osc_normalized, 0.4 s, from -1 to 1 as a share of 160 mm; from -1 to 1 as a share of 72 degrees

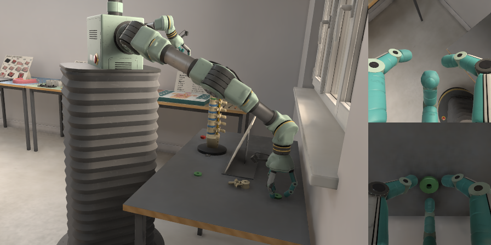R 441 -623 22, 3 -3 -100, 97 25 2, 44, tips 0 -30 147, 26 15 147, -26 15 147. L 532 322 436, 58 15 -80, 48 -85 19, 43, tips 0 29 138, 34 -20 147, 18 11 95. Base. Camera -354 -1344 523, 47 85 -25, 88 -47 5

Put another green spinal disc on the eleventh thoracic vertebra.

[-0.001, 0.004, -0.001, 0.000, 0.000, 0.000, 0.40, 0.000, 0.013, 0.001, -0.013, -0.007, 0.000, 0.013, -0.010, 0.000, -0.002, 0.001, 0.001, 0.000, 0.000, 0.000, 0.40, 0.000, 0.000, 0.000, 0.000, 0.000, 0.000, 0.000, 0.000, 0.000, 0.000, 0.000, 0.000]
